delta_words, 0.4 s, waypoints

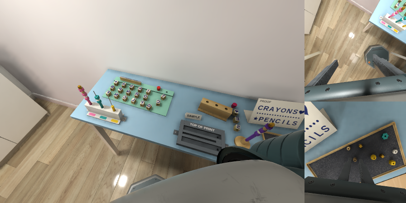R 761 592 166, 0 100 0, 66 0 -76, 27. L -557 253 117, 0 100 0, 94 0 35, 128. Base. Camera 643, 0 80 60, 100 0 0

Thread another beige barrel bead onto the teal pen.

R left 2 down 3 L left 1 tipaway 0 B500500500
